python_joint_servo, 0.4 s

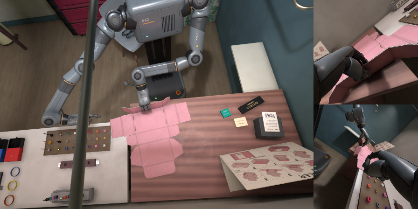R joints 39 62 -81 9 -13 109 44, 450 -544 874, 4 33 -94, 18 92 34, 0, tips 35 77 95, 30 110 120, 6 40 65, -13 38 60. L joints 42 -1 -82 87 -8 -92 92, 442 -196 850, 19 0 -98, -98 1 -19, 7, tips 17 -34 123, 25 -61 124, 6 -55 125, -13 -55 121. Torso joints 673. Base. Camera 825 -101 1858, -35 -2 -94, 22 97 -10
right.servo_j([0.676, 1.085, -1.410, 0.150, -0.222, 1.896, 0.765])
right.gripper.move(0.000)
right.move_thumb(0.035, 0.077, 0.095)
right.move_index(0.030, 0.110, 0.120)
right.move_middle(0.006, 0.040, 0.065)
right.move_ring(-0.013, 0.038, 0.060)
left.servo_j([0.735, -0.020, -1.426, 1.514, -0.142, -1.612, 1.610])
left.gripper.move(0.007)
left.move_thumb(0.017, -0.034, 0.123)
left.move_index(0.025, -0.061, 0.124)
left.move_middle(0.006, -0.055, 0.125)
left.move_ring(-0.013, -0.055, 0.121)
torso.move(0.673)
base.move(0.000, 0.000, 0.000)

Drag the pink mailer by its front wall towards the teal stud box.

right.servo_j([0.676, 1.085, -1.411, 0.150, -0.221, 1.895, 0.765])
right.move_thumb(0.035, 0.077, 0.094)
right.move_index(0.030, 0.110, 0.121)
right.move_middle(0.006, 0.040, 0.064)
left.gripper.move(0.002)
left.move_thumb(0.017, -0.035, 0.124)
left.move_index(0.025, -0.054, 0.124)
left.move_middle(0.006, -0.052, 0.125)
left.move_ring(-0.013, -0.053, 0.121)
